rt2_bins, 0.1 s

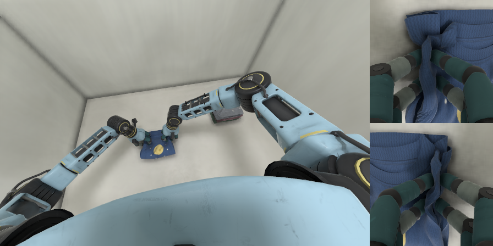R 415 27 819, -1 26 -97, 1 -97 -26, 1, tips 18 -1 130, 19 16 129, -19 10 131, -19 -9 131. L 414 151 819, 0 -26 -97, 0 -97 26, 1, tips 18 4 131, 19 -13 131, -19 -10 131, -19 10 130. Base. Camera 117 -12 1481, 49 -10 -87, -19 -98 0

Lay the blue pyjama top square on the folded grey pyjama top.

0 128 128 129 128 128 128 255 128 128 128 128 128 128 128 128 128 128 128 128 128 128 129 128 128 128 255 128 128 128 128 128 128 128 128 128 128 128 128 128 128 128
